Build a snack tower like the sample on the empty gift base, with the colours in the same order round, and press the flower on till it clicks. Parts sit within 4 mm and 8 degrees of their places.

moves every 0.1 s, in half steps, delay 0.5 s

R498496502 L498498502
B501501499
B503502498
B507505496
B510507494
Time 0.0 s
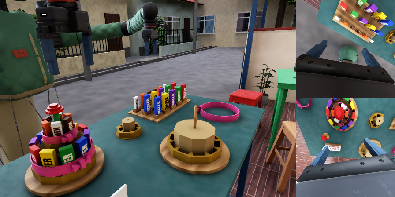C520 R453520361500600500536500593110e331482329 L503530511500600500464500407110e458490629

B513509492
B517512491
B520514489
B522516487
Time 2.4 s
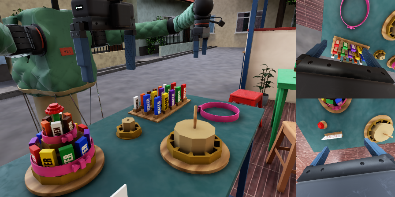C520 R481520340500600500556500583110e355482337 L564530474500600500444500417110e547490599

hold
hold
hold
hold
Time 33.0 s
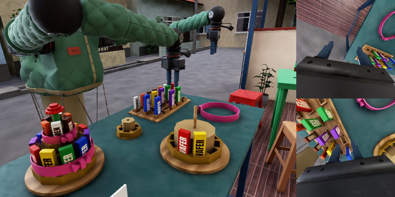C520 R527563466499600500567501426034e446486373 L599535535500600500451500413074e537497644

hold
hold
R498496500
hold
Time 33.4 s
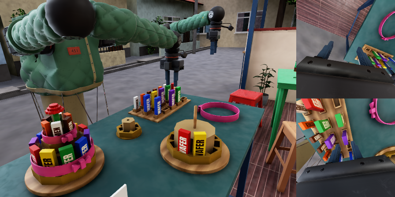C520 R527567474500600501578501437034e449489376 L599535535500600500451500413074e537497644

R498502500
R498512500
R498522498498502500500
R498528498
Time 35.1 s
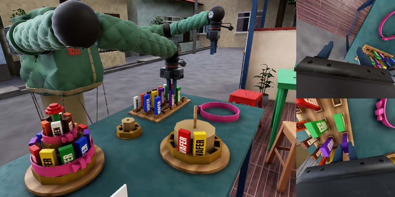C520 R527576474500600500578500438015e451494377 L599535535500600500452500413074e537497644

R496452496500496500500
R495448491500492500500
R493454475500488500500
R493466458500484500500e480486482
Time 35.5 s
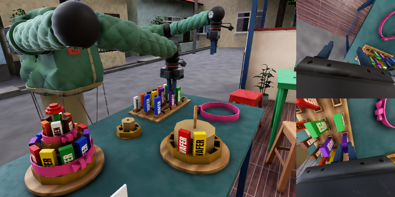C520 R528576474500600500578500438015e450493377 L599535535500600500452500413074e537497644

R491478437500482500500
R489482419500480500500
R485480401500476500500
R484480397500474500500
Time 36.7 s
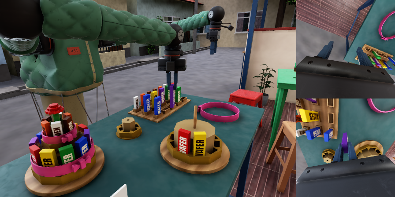C520 R523558432500600500596500473015e422486355 L599535535500600500452500413074e537497644

R486480397500474500500
R485482401500476500500
R486488415498478500500
R490494427498480500500
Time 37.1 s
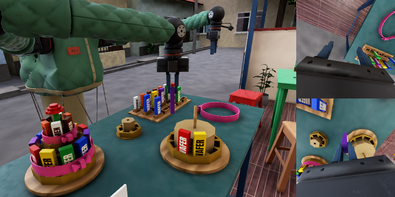C520 R520555409500600500600500493015e409486348 L599535535500600500452500413074e537497644

R491510443500480500500e494508497
R493526457500482500500e500516498
R495534474500484500500
R496540486500488500500
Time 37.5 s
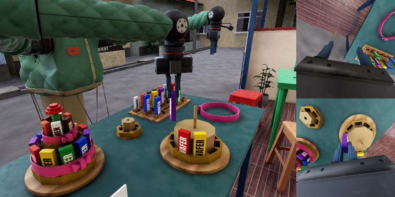C520 R517552388500600500599500511015e398487344 L599535535500600500452500413074e537497644

R498538496
R500536500500498498500
R500528502
R500518502
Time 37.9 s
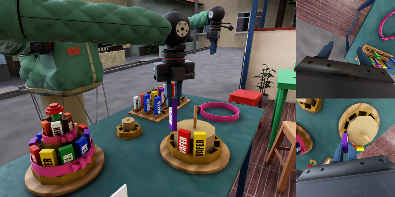C520 R516557379499600500597501524015e395489343 L599535535500600500452500413074e537498644

R498506500
hold
R496498500
hold
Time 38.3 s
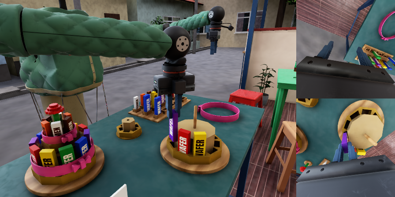C520 R517565378500600500596500527015e395494342 L599535535500600500451500413074e537498644

hold
hold
hold
hold
hold
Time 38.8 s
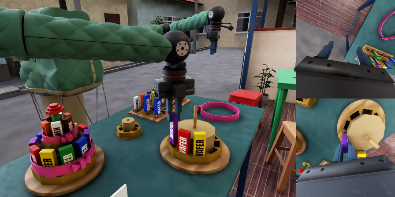C520 R517566378500600500596500527015e396494342 L599535535500600500452500413074e537498644

R498498498
R500500498
R502504498
R500508498
R498508498
R496508498
R496508500
R498508500
R498508500
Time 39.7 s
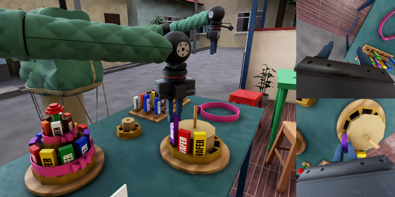C520 R517567378500600500596500527015e396495342 L599535535500600500452500413074e537498644

R498508500
R498508500
R498508498
R496508498
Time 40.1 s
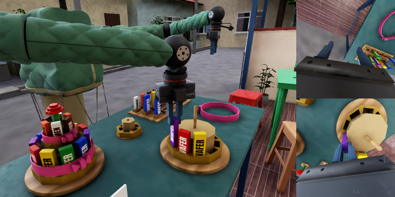C520 R517570378500600500596500527015e396496342 L599535535500600500452500413074e537498644

R496508500
R496510500
R498508500
R498506500
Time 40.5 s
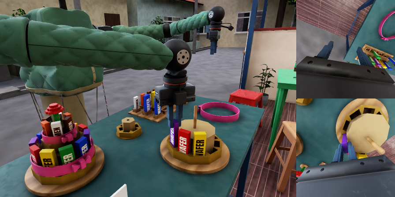C520 R517572378500600500596500527015e397497342 L599535535500600500452500413074e537497644

hold
hold
R496498498500500500511
hold
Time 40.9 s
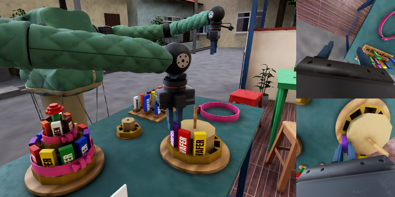C520 R517574378500600500596500527015e397499342 L599535535500600500452500413074e537498644

hold
hold
R498494500
R498482500
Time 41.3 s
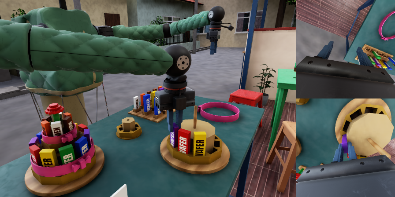C520 R517575378500600500596500527015e397499342 L599535535500600500452500413074e537497644

R498466500e511484505
R496454504500506500500
R495450513500514500508
R493460529500518500500
R491476545500522500500
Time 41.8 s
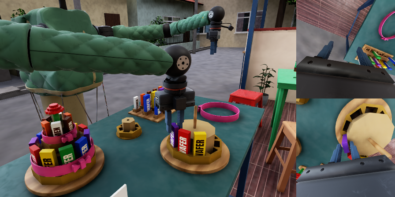C520 R517575378500600500596500527026e397498342 L599535535500600500452500413074e537498644

R488486568500526500500
R485492584500528500500
R483494599500532500500
R482496605500536500500
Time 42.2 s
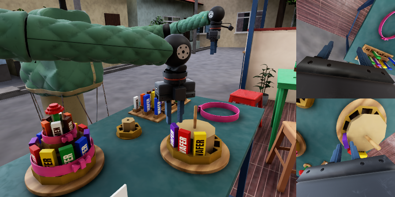C520 R517566380500600500598500521034e396493343 L599535535500600500452500413074e537498644

R482496611500538500500e551494520
R482494609502536500500e551490522
R482494609502536500500
R482496607500536500500
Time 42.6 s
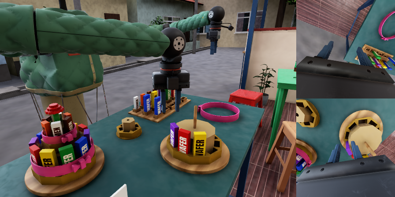C520 R515564395500600500600500501034e401492344 L599535535500600500452500413074e537498644

R483494601500534500500
R484494590502532500500
R485496578502528500500
R487502562500522500500
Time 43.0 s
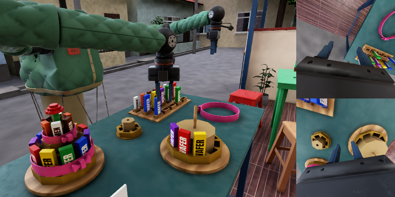C520 R512563419500600500597500474034e410489348 L599535535500600500451500413074e537498644

R491514545500520500500
R493524527502518500500
R495524513502514500500
R496518502500508500500
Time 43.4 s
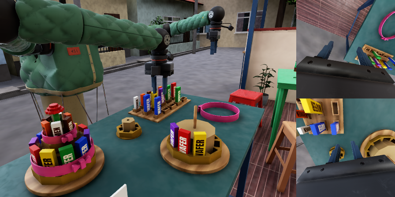C520 R509563440500600500587500451034e419488354 L599535535500600500451500413074e537498644

R496508500
hold
hold
R498498500
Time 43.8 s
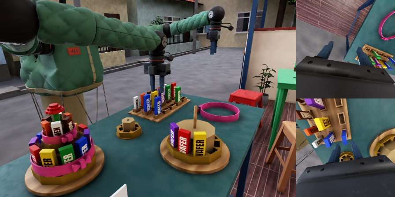C520 R508566448500600500579500439034e424490356 L599535535500600500451500413074e537498644

R498500500
R498510500e508508503
R498520500500500498500e508512503
R496528500e508520503
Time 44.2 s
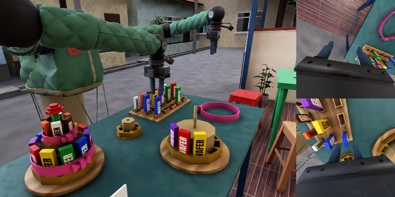C520 R507568448499600500578500437034e424491356 L599535535500600500452500413074e537498644

R496530500e511524505
R498520500
R498514498
hold
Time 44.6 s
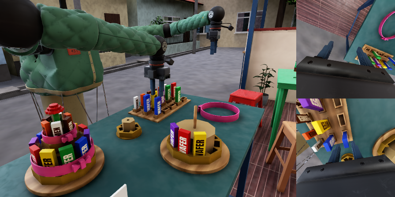C520 R508571449500600500578500437034e425492356 L599535535500600500452500413074e537497644

hold
R498496500500500500478
hold
R498498500
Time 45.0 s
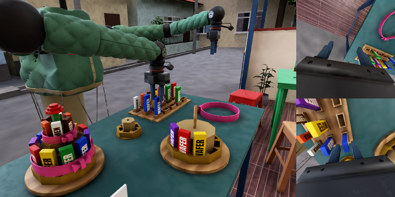C520 R508576449500600500578500437034e425494356 L599535535500600500451500413074e537497644

R496498500500500500494
hold
hold
hold
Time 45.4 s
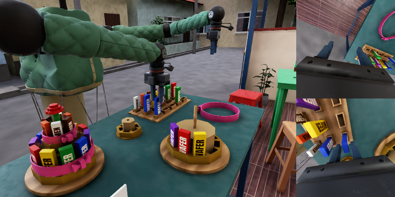C520 R508577448500600500578500437015e425495356 L599535535500600500452500413074e537497644

hold
R498484500
R498468498
R498454496500498500500
R497448492500496500500
R501454478500494500500
R504466461502492500500
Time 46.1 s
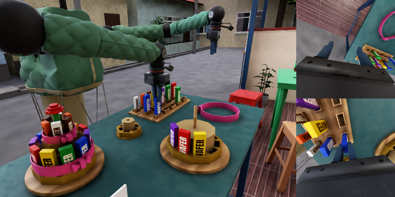C520 R507576449500600500578500437015e425494356 L599535535500600500452500413074e537497644

R507476441502490500500
R509478422500488500500e466494482
R512480408500488500500
R513478400500488498500
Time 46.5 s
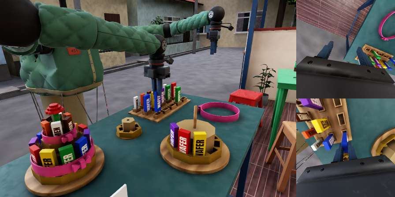C520 R508566446500600500579500439015e423490355 L599535535500600500451500413074e537497644

R515478398498486498500
R515478398498486500500
R513480402500488500500
R513480406500488500500e479502490
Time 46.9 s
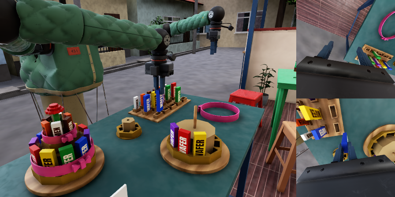C520 R510562431500600501584501446015e414488351 L599535535500600500451500413074e537498644

R511484418500488500500e485498494
R508486431498490500500
R506494443498492498500
R505502455500492498500
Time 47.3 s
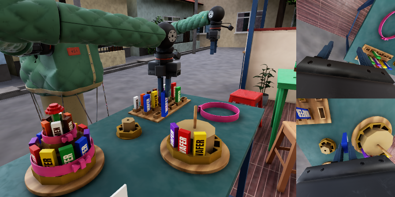C520 R514558409500600500589500455015e404488346 L599535535500600500452500413074e537498644

R501516472500494500500
R500528484500494500500
R501534494
R502534498
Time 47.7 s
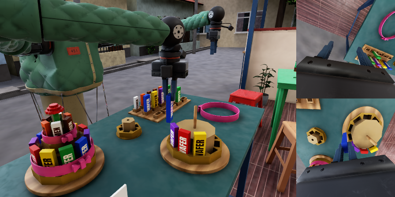C520 R516556394500600500592500462015e400487344 L599535535500600500452500413074e537497644

R500528500
R498518500
R498506500
hold
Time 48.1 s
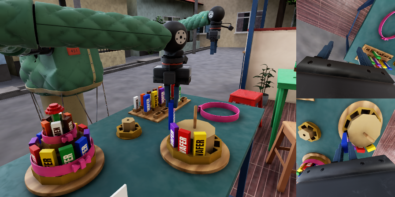C520 R517561389500600500594500466015e399491344 L599535535500600500452500413074e537497644

hold
hold
hold
hold
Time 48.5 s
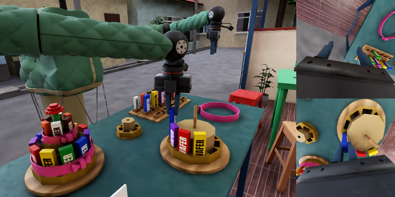C520 R517566389500600500594500466015e400493344 L599535535500600500451500413074e537497644

R498498498
R498502496
R498506496
R498508498500502500500
R496508498
R496508500
R496508500
R498508500
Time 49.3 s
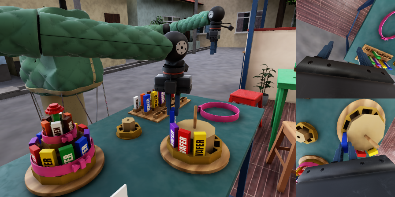C520 R518567389500600500594500466015e400494344 L599535535500600500452500413074e537497644

R498508498
R498508498
R496508500
R496508500
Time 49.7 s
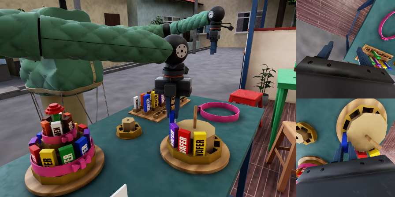C520 R518569389500600500594500465015e400495344 L599535535500600500452500413074e537497644

R498508500
R498508500
R498508500
R496508498
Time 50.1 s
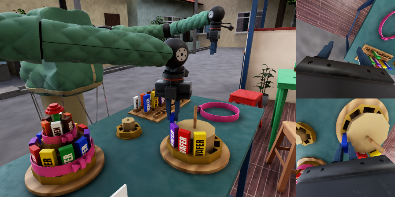C520 R518572389500600500594500465015e400496344 L599535535500600500452500413074e537497644

R496504498
hold
R498498500
hold
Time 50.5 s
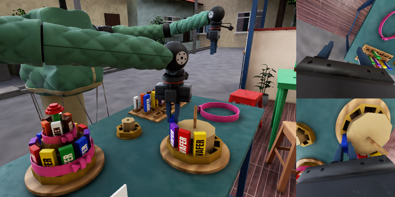C520 R518574389500600500594500465015e401497344 L599535535500600500452500413074e537497644

hold
R498498500500500500511
hold
hold
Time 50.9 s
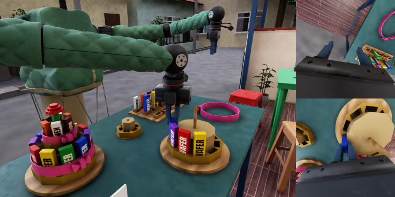C520 R517575389500600500594500465015e400498344 L599535535500600500452500413074e537497644

hold
R496490498e511496505
R496476500
R498460502
R499450506500502498500
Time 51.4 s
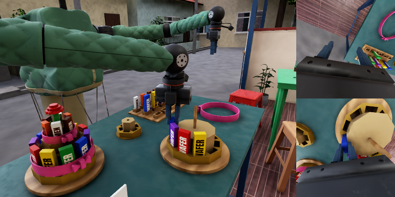C520 R518575389499600500594501465026e401498344 L599535535500600500452500413074e537497644

R500454514500504500509
R503466530500504500500
R508482549500504500500
R512492567500506500500
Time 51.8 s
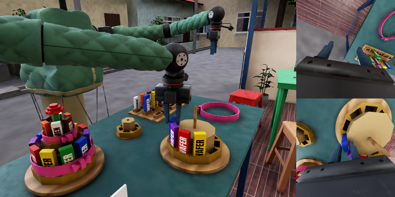C520 R518572389500600500594500465026e400495344 L599535535500600500452500413074e537498644

R515494581500508500500e559498525
R517494597500508500500e570496532
R518494603500508500500e570500534
R516498603502508500500e573506538
